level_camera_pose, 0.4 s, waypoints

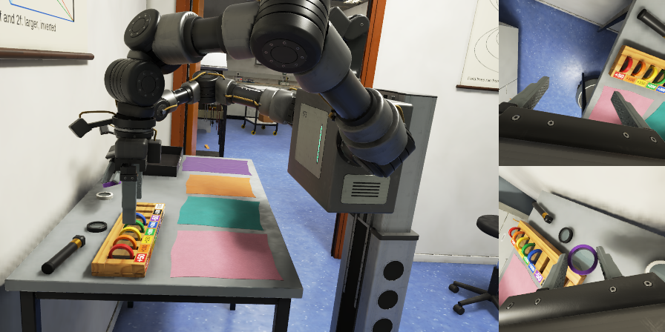R -381 366 1140, -18 72 -67, -74 35 57, 51. L -182 251 659, 0 100 0, -18 0 98, 110. Base. Camera 464, 2 25 97, 100 -9 0
R405592535482572433426535557051 L454563415500600500482500598110 B500500500

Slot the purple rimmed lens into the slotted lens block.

R411588530488572432464560571046
